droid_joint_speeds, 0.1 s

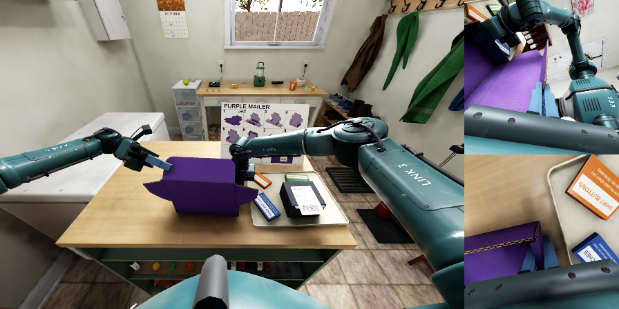R joints 89 15 -115 72 -84 65 66, 526 -74 27, 2 0 -100, -16 -99 0, 9. L joints 82 49 -96 77 -13 85 -46, 447 142 238, -42 -89 -20, -58 10 81, 2. Torso joints 479. Base. Camera 114 -8 538, 78 -7 -62, -9 -100 0

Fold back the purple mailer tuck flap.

[-0.05, -0.02, -0.01, -0.04, -0.02, -0.03, -0.01, 1.00, -0.24, -0.44, -0.24, -0.74, 0.56, 0.53, 0.97, 1.00, 0.024, 0.000, 0.000, 0.00]
